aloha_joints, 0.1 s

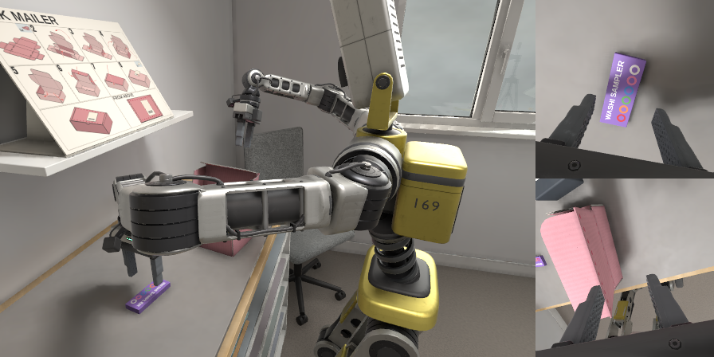R joints 107 48 -89 89 -65 89 46, 475 -186 262, 1 34 -94, -3 -94 -34, 49. L joints 99 52 -112 92 -84 76 128, 480 287 72, 0 0 -100, 100 -1 0, 64. Torso joints 431. Base. Camera -8 721 543, 37 -85 -37, -92 -40 1
[1.736, 0.900, -1.950, 1.599, -1.473, 1.321, 2.232, 0.59, 1.865, 0.841, -1.555, 1.558, -1.127, 1.561, 0.799, 0.45, 0.431, 0.000, 0.000, 0.000]

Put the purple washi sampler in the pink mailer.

[1.713, 0.902, -1.957, 1.601, -1.489, 1.296, 2.227, 0.59, 1.865, 0.840, -1.555, 1.557, -1.127, 1.561, 0.799, 0.45, 0.431, 0.000, 0.000, 0.000]
